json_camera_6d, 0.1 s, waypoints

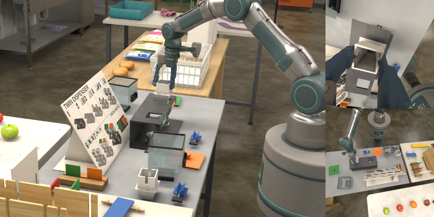R 33 -99 2055, -4 92 38, 98 12 -18, 59. Base. Camera 888, 4 -92 -38
{"arm": {"position": [0.033, -0.099, 2.055], "rotation": [0.214, -0.368, 0.905, 0.976, 0.121, -0.181], "gripper": 0.059}, "base": [0.000, 0.000, 0.000]}

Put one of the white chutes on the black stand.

{"arm": {"position": [0.034, -0.096, 2.056], "rotation": [0.215, -0.361, 0.907, 0.976, 0.123, -0.182], "gripper": 0.049}, "base": [0.000, 0.001, 0.000]}
